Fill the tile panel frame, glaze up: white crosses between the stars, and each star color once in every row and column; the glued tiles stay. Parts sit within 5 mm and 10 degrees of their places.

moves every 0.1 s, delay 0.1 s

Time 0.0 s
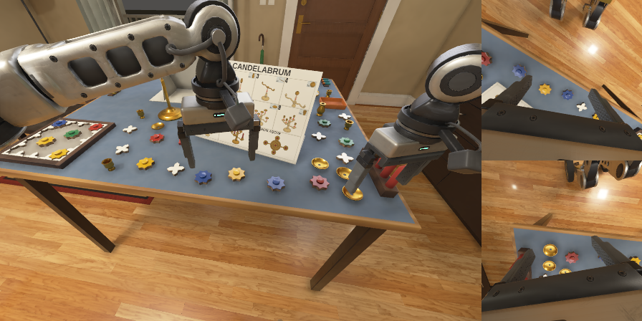C543 R575572314500600500402500482110e627508265 L495562322500600500402500482110e429521295

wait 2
R501500500
R502500501500501501500
R504500501500503501500e502504497
R506501502500504501500e503506496
R506501503501504502500e504508494
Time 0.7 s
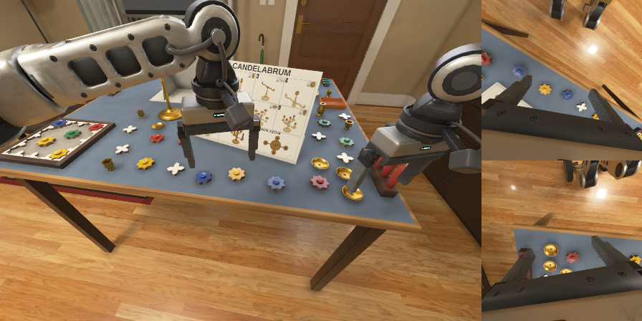C543 R576572314499600500401499484110e627509264 L495562322500600500402500482110e429521295

R507502503501505503500e504509493
R507502503500505503500
R506503503500505503500
R505504503500505504500
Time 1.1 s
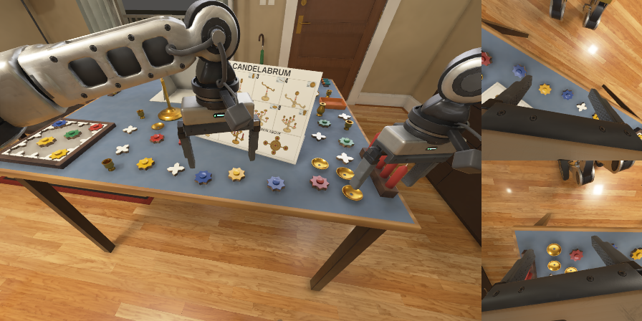C543 R578573316495600501401495491110e629513262 L495562322500600500402500482110e429521295

R505505504500505504500e504516495
R503506504499504504500e503519499
R500507505499504504500e502521502
R497508506499503505500e501521505
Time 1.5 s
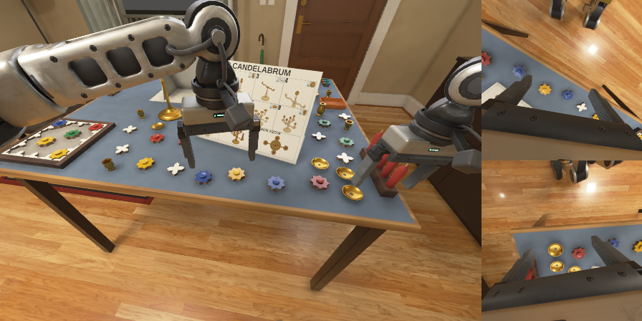C543 R580575317489599501401489498110e631521260 L495562322500600500402500482110e429521295

R495508507499502505500e500520507
R492507508499501504500e498520508
R490507509499500503500e497519512 Le500499499
R488506510499498503500e496516515
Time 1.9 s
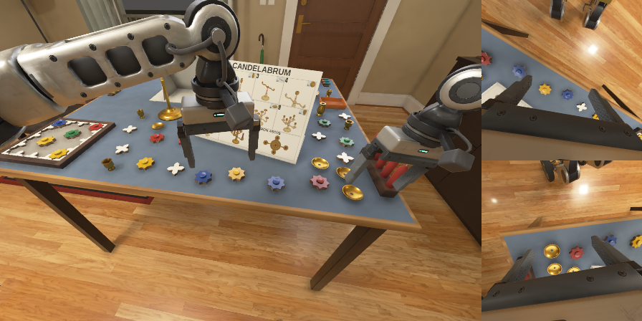C543 R578578320482598499402482502110e631530263 L495562322500600500402500482110e429521295

R486504511499497502500e494514518
R485504510499497501500e493510519
R485502511500496500500e491506521
R485500511500496499500e490503522
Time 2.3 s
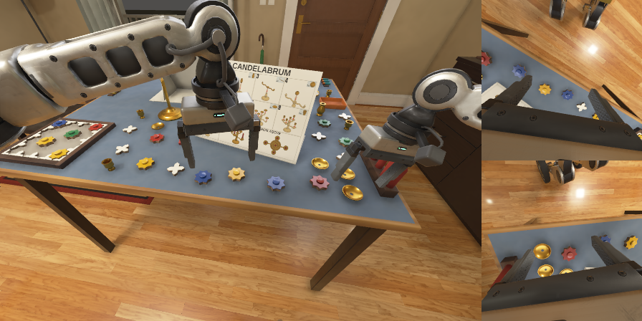C543 R572581325479598497402479499110e628536270 L495562322500600500402500482110e429521295

R485499511500496498500e490501521
R487498511501495496500e490499520
R489496511501495496500e490496519
R490495511501496495500e490491519
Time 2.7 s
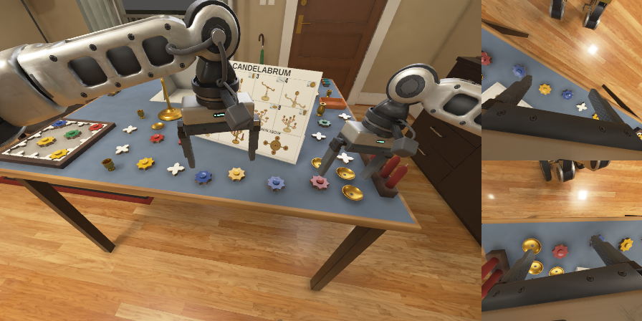C543 R566581330483598496402482492110e624537279 L495562322500600500402500482110e429521295

R492495510501497495500e490491517
R494494509502497495500e491492514
R495494508502497495500e492491512
R497494508502498495500e493489511
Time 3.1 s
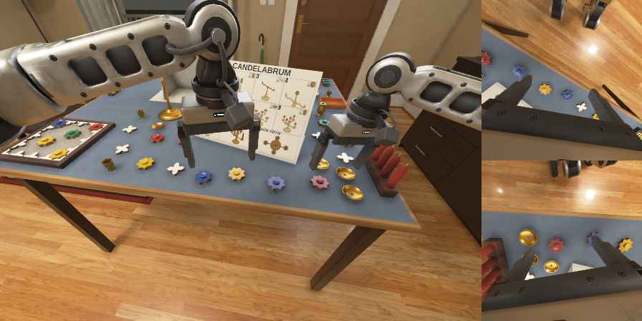C543 R562578334490599497402490486110e619533287 L495562322500600500402500482110e429521295

R498494507502498495500e493490510
R498495506501498496500e494493508
R499496504501499497500e496494505 Le500499500
R500497503501499498500e498495502
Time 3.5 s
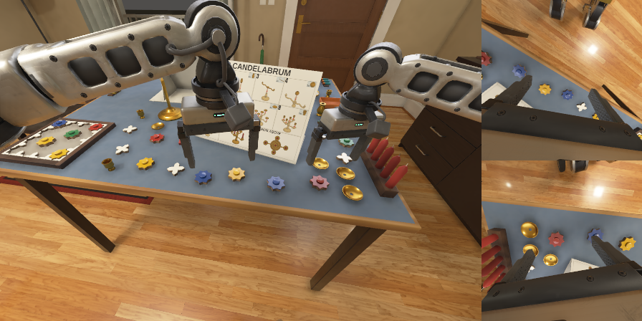C543 R561576337498600499402498482110e616529291 L495562322500600500402500482110e429521295

hold
hold
R500500500
hold
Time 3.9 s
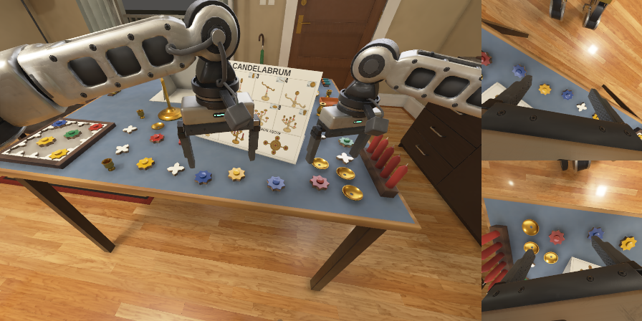C543 R561575338500600500402500482110e616528292 L495562322500600500402500482110e429521295

hold
R504502505500499500460 L495503504500498500460
R510505510500498500460 L490507509500496500460
R517508517500496499463 L482512516500493500460
R524511524500493500500 L475516522500491500481
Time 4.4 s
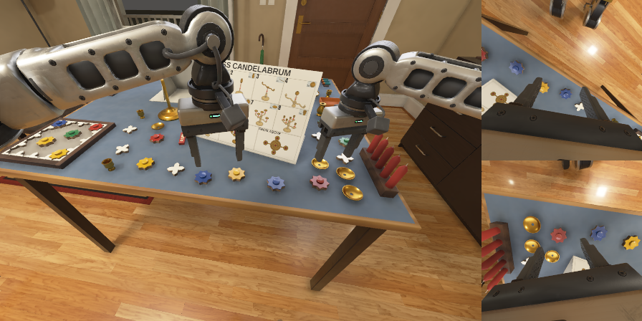C543 R563576340500600500402500480070e616528292 L493563324500600500402500479074e428522295

R528513529500492500500 L470519526500489500500
R532514532501492500500 L467521529500487500500
R533515534501491500500 L466522530500487500500
R533515534501491499500 L466523530500487500500
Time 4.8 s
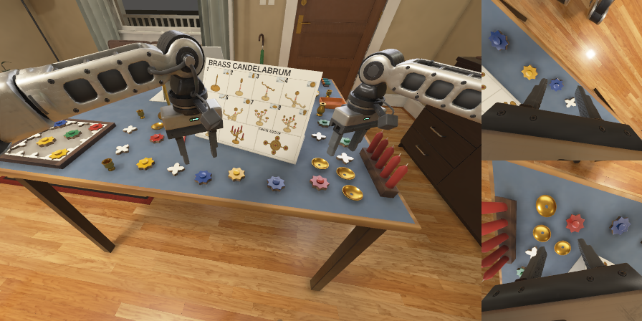C543 R577582354499600500405499468055e615530292 L478572336500600500408500460055e422526293

R532516534501491499500 L466522530501487500500
R532516533500491500500 L466522529501487500500
R529518530500491500500e482504516 L466522529500487500500
R525520527501492499500e480504517 L467523529500487500500
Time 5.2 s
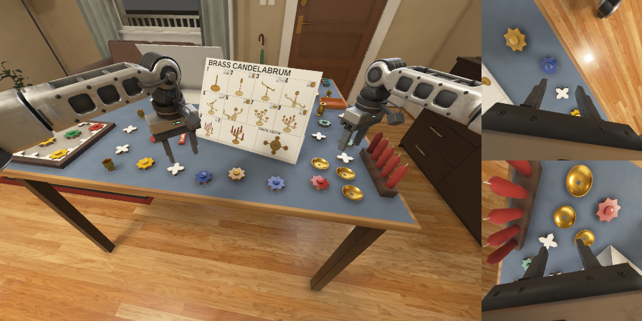C543 R589588367500600499410499456055e610533298 L465581348500600500417500445055e419530292

R517521519501494499500 L470524527501487501500
R510522511501495500500 L475525523501489501500
R504517505501497500500 L483525516500491500500
R501512502 L490523510501493500500
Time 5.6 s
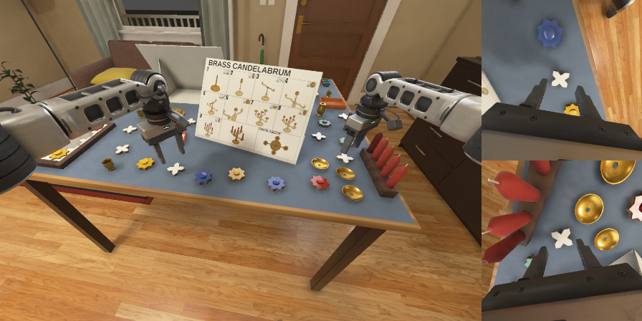C543 R598599376500600500415499447055e602536304 L451593360500600500430500429055e423535293

L496518504501496500500
R500502500 L499512501500498500500
L501507500
hold
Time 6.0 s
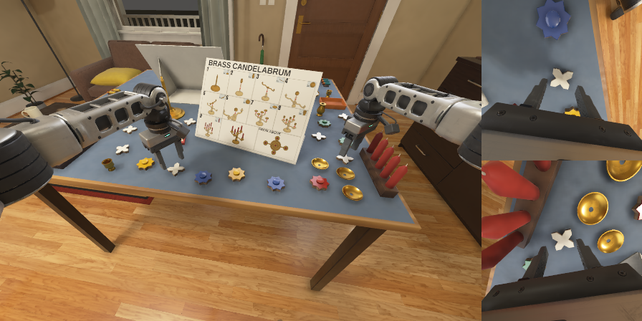C543 R598601376500600500415500447055e601537304 L449601362500600499434500425055e426539294

hold
hold
R499503499 L501503500
R499508498 L502508499
R499512498 L502513499
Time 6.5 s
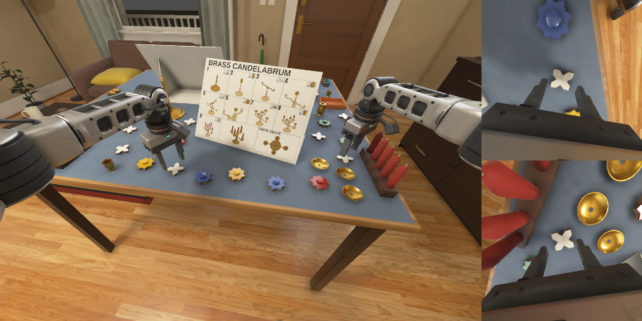C543 R598601376500600500415500447055e602537304 L449601362500600500434500425055e426539294

R499514498 L502515499
R499513499 L501513499
R500510500 L500510500
R500506500 L500507500
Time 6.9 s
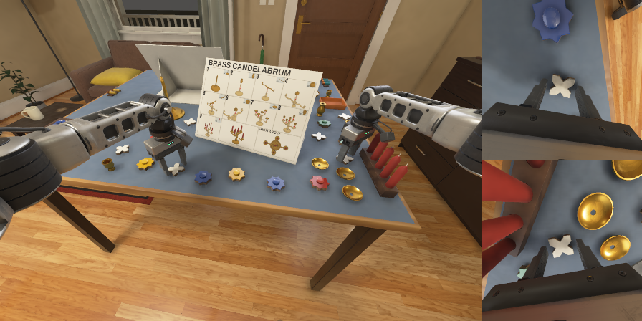C543 R597607375500600500415500447055e601540304 L450607361500600500434500425055e427542294

R499504500 L500504500
hold
R500500500
R500500500500500500460 L500500500501499500460
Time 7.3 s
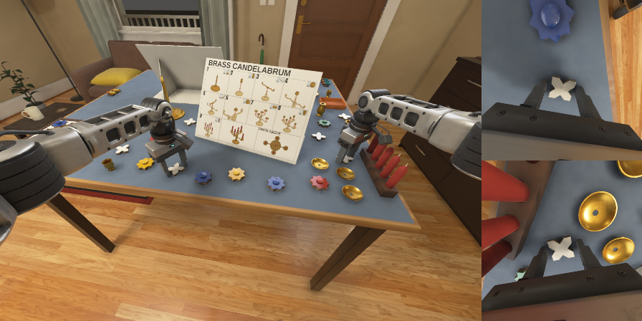C543 R597609375500600500415500447055e601541304 L450609361500600500434500425055e428543294

R500500500500500500460 L500500500501499500460
R500500500500500500460 L500500500500500500460
R500500500500500500490
R500500500500500500490
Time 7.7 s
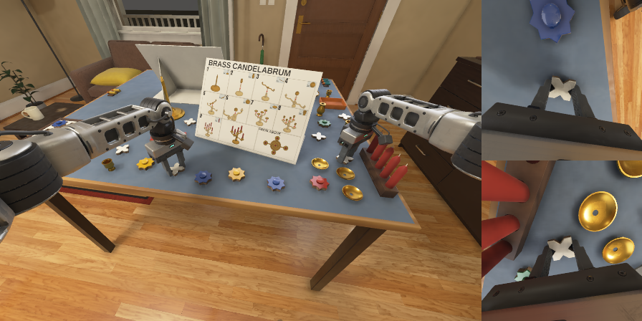C543 R597609375500600500415500447040e601541304 L450609361500600500434500425040e427543294

R500500500500500500490
hold
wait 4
R500493500 L500494500
R499485500500499500500 L500486500500501500500
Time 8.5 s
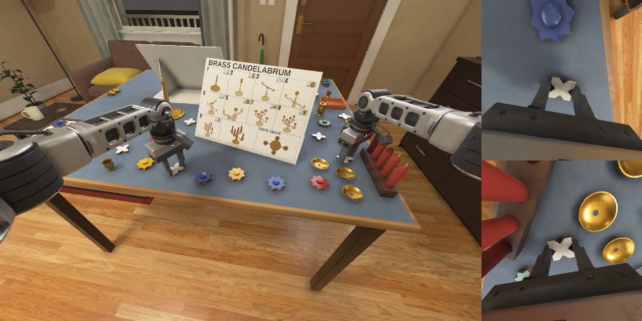C543 R597609375500600500415500447040e601541304 L450609361500600500434500425040e427543294

R496474499500494500500 L502476498500505500500
R491467498500490500500 L507469496500509500500
R479466496500487500500e505483499 L516466490500513500500
R467471494500485500500 L526469484500515500500
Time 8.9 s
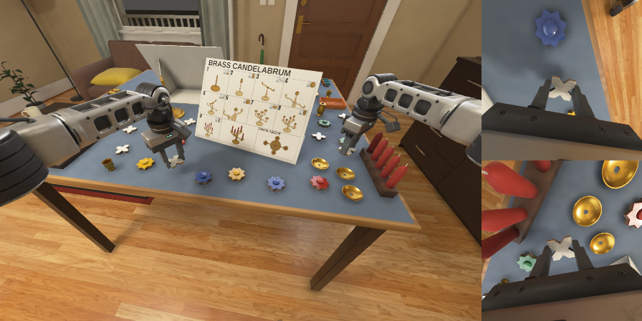C543 R594597374500600500421500438040e603537303 L452597360500600501427501431040e425538294

R458481492500484500500 L534477479499515500500
R453490491500484500500 L538486477499515500500
R451494491499484500500 L537492478500514500500
R451495491499484500500 L533494479500512500500
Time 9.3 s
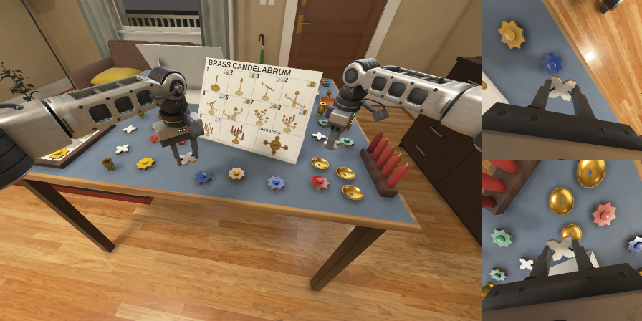C543 R575589371500600501439501421040e603532303 L467588351500600501413500450040e423534293

R451497491500484500500e485497511 L528496482499510500500
R452497491500485501500e484496511 L523497486499509500500
R454497492500486501500 L517498491500506500500
R458497493500487500500 L511499494500504500500
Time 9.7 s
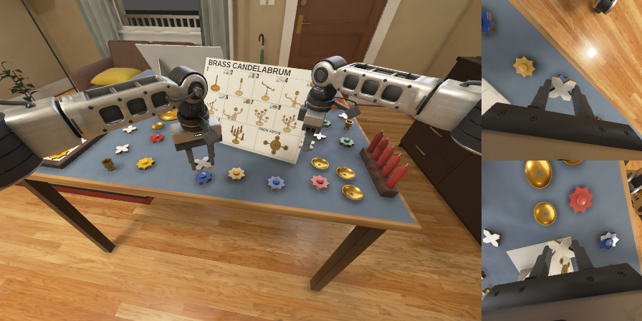C543 R554587367500600500459500409040e597531308 L479586344500600500407500464040e426533294

R465497494500489500500 L505499497
R472498495500491500500
R481499496500493501500
R487499497500496501500
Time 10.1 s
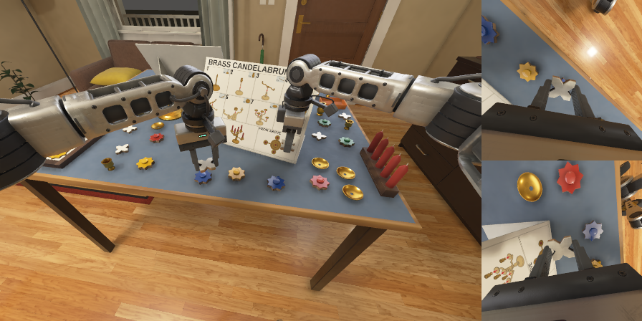C543 R539586364500600500475500403040e590531312 L481586343500600500406500466040e427533295

L500500500
R498500500
hold
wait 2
B500500504
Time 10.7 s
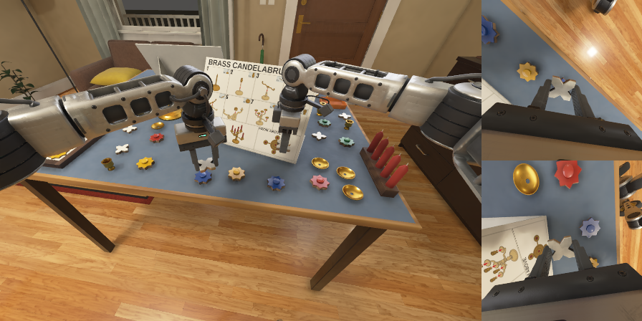C543 R537586364500600500476500403040e588531312 L481586343500600500406500466040e427533295

B500500512
B500500520
R499500500500499499500 L499500500 B500500528
B500500536
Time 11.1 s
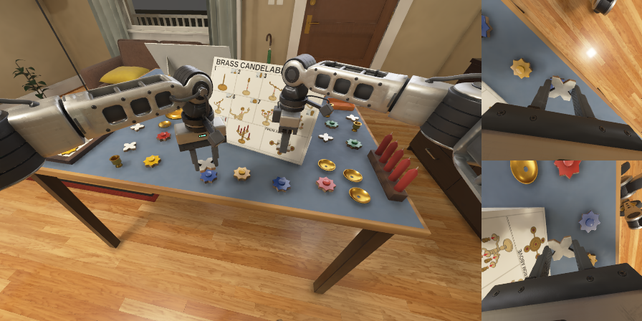C543 R537586364500600500477500403040e589531311 L481586343500600500406500466040e428533296

B499500543
R499499500 B499500550
B500500556
L499500500 B500500562
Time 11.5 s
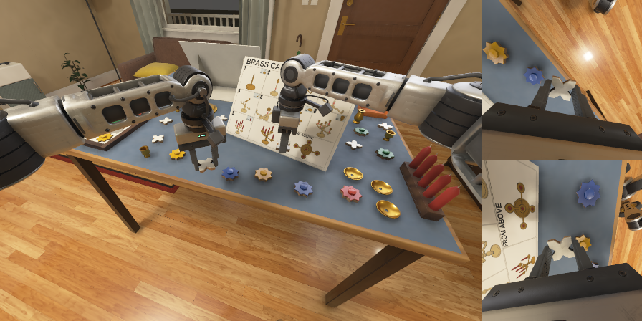C543 R537586364500600500477500403040e587531312 L481586343500600500406500466040e427533295

B500500567
R500500500 B499500572
L500500499 B499500575
B499500578
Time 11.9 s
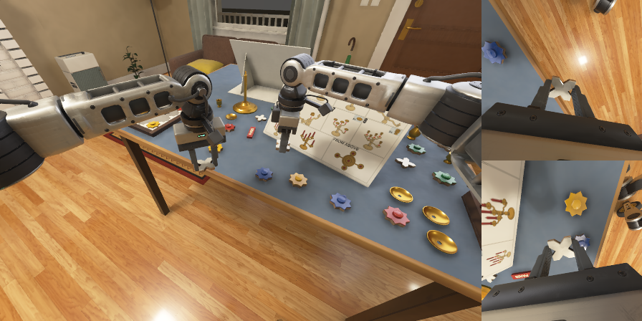C543 R537586364500600500477500403040e590531310 L480586343500600500406500466040e429533297

B500500580
R499500500 B500500581
B499500581
B499500580
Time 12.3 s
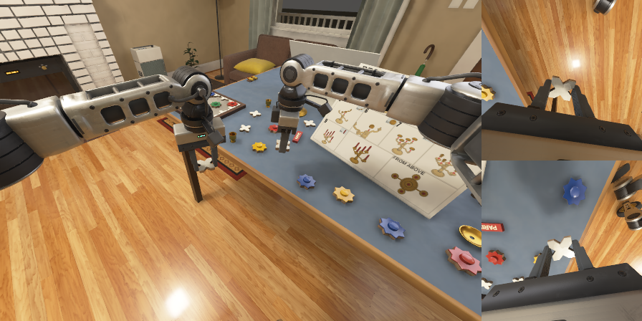C543 R536586364500600500477500403040e587531312 L480586343500600500406500466040e427533295

B500500579
B500500577
B499500573
B499500569
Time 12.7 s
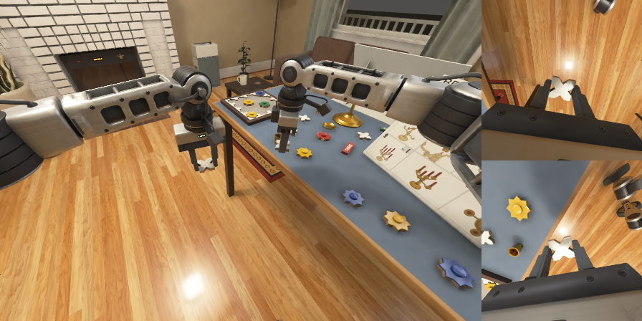C543 R536586364500600500477500403040e590531310 L480586342500600500406500466040e429533297

B500500565
R501500500 B500500560
B499500554
B499500547
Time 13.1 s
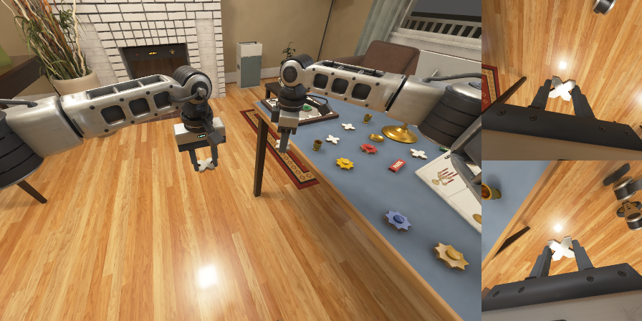C543 R537586364500600500477500403040e589531311 L480586342500600500406500466040e428533296

B500500540
R501500500 L501500501 B500500532
B500500524
B500500516
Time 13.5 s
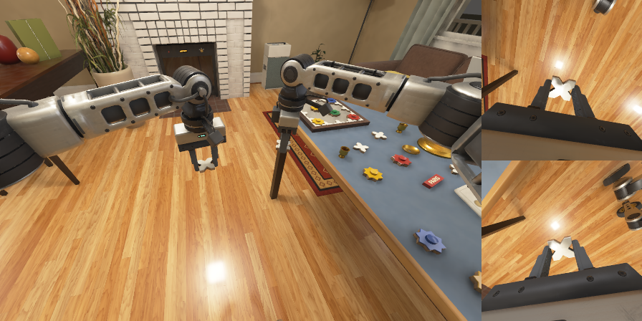C543 R537586364500600500477500403040e588531312 L481586343500600500406500466040e428533295

R501500500 L501500500 B500500508
L501500500 B502500501
B508500493
B516499486
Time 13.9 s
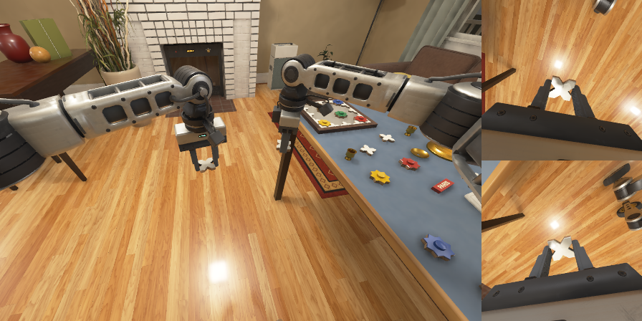C543 R537586364500600501477501403040e588531312 L481586343500600500406500466040e427533294

B525499479
R501501501 B533499472
B539499466
B545499460
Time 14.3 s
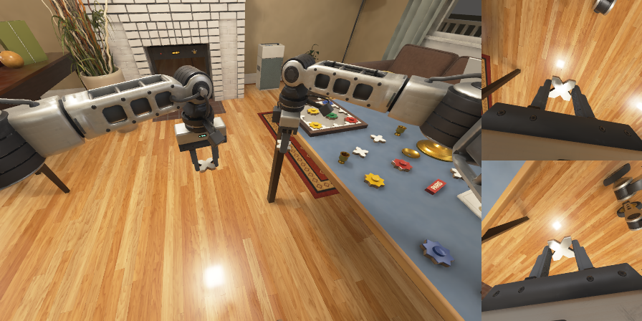C543 R537586364500600501477501403040e587531311 L481586343500600500406500466040e427533292

L501500501 B551498455
B557497451
R501501500 B561497447
B565497443
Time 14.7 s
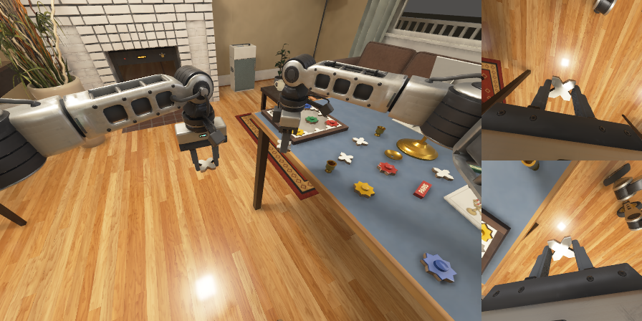C543 R537586364500600501477501403040e587531311 L481586343500600500406500466040e427533290

R500500500500501500500 B567497441
R500500500 B569496440
B569496440
L501500500 B569496440
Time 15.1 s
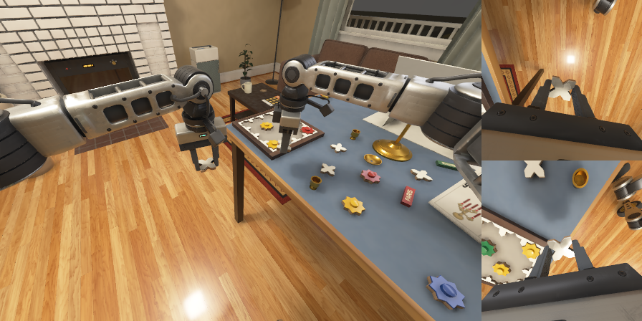C543 R538586364500600501476501403040e587531310 L481586343500600500406500466040e427533289

B568496440
B566496442
B563497445
B559497449
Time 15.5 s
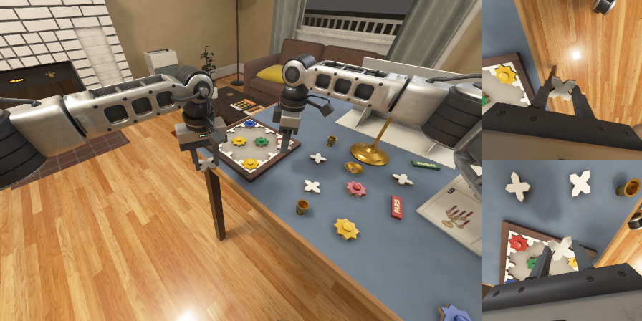C543 R537586364500600500476500403040e587531310 L481586343500600500406500466040e427532290

B554498453
R500500500 B549498457
B543498462
B536499469
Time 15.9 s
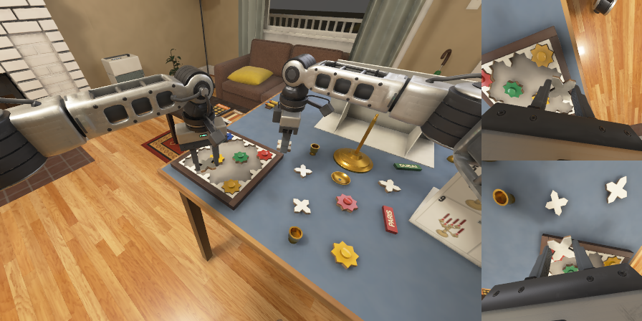C543 R537586364500600500476500403040e587531311 L481586343500600500406500466040e427533291

B528500475
R499499499 L499499499 B520500482
R499499500500499500500 L499499499 B513500489
L499500499
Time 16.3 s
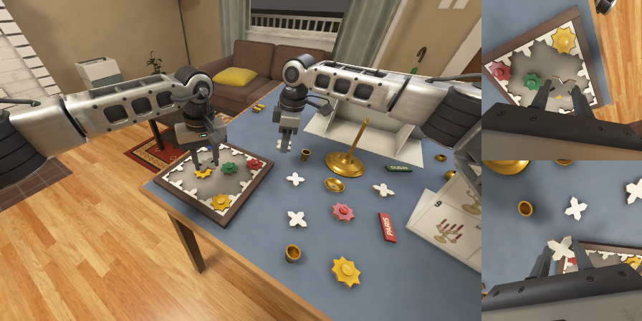C543 R537586364500600500477500403040e588531312 L481586343499600500406499466040e427533294

R499499499500500500500
hold
hold
hold
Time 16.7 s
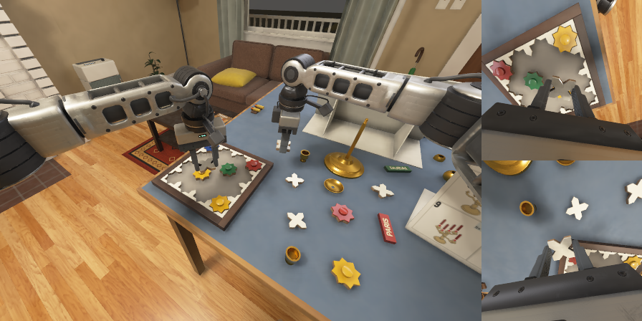C543 R537586364500600500477500403040e588531312 L481586343500600500406500466040e427533295

hold
hold
L499500500500495500500
L498500501500490500500
L498501501500486500500
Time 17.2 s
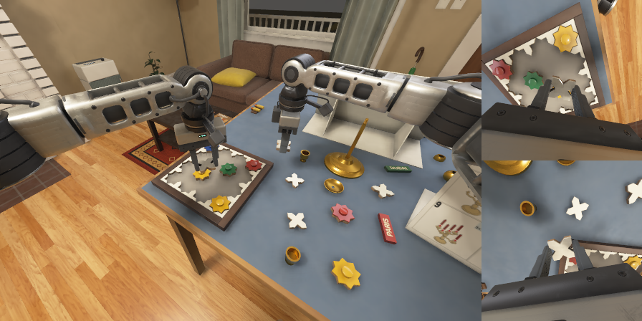C543 R537586364500600500477500403040e588531312 L481586343500600500407500463040e427533295

L498501501500484500500
L497501502500483500500
L497500502500482500500
L497500501500481500500
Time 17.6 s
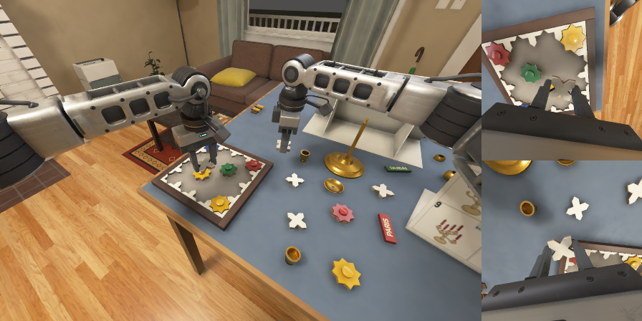C543 R537586364500600500477500403040e588531312 L480586343500600500418500442040e427533295

L497501501500481500500
L497501501500482500500
L497501502500482500500
L497501502500482500500
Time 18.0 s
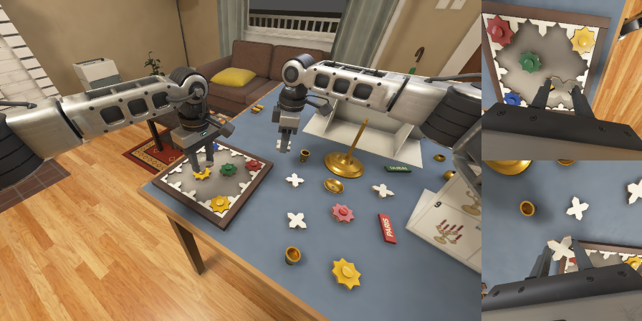C543 R537586364500600500477500403040e588531312 L478587344500600500438500422040e426533294

L497501501500482500500
L497500501500482500500
L497500501500482500500
L496501502500482500500
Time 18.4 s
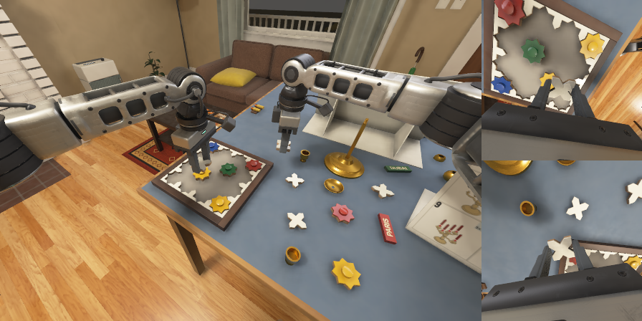C543 R537586364500600500477500403040e588531312 L477587345500600500462500407040e426534294

L496501502500482500500
L497501501500481500500
L497500501500481500500
L497500502500482500500
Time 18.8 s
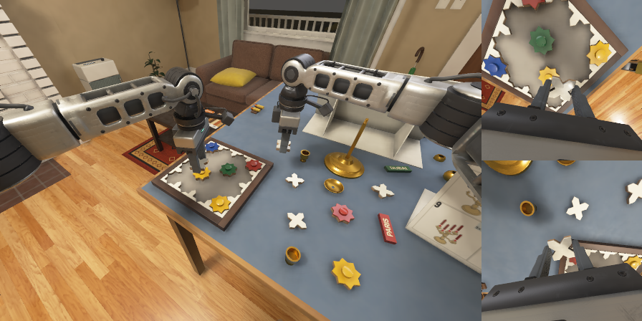C543 R537586364500600500477500403040e588531312 L475587345500600499490499401040e425534294

L497501502500482500500
L498501501500482500500
R499500500 L498501501500482500500
R494501499500498500500 L497501501500482500500
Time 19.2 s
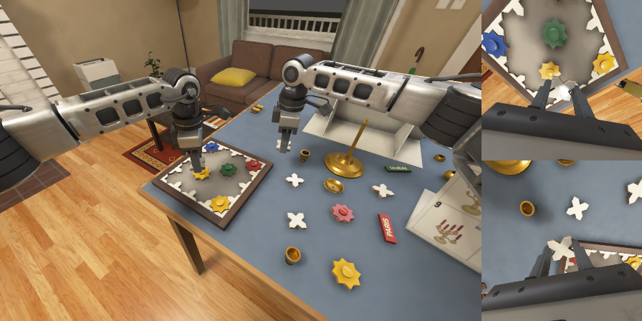C543 R537586364500600500477500403040e588531312 L474588346500600499518499402040e425534294

R487502498500495500500 L497501501500482500500
R476503497500492500500 L497500502500482500500
R467504497500489500500 L497500502500482500500
R460506496500486500500 L497501501500482500500
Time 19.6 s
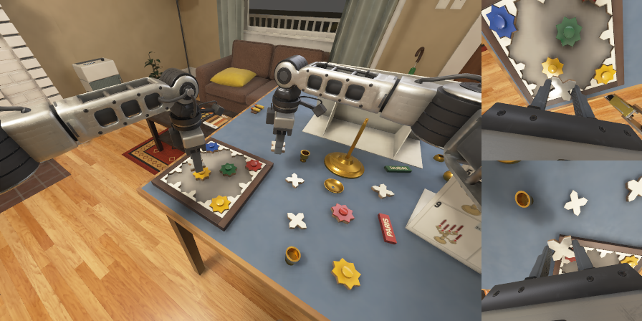C543 R531587363500600500484500401040e584532314 L473588346500600499545499411040e424535294

R456507495500484500500 L497501501500482500500
R458510495501485500500 L497501501500482500500
R463513496501487500500e470503505 L497501502500481501500
R474516497500489500500 L497501502500481501500
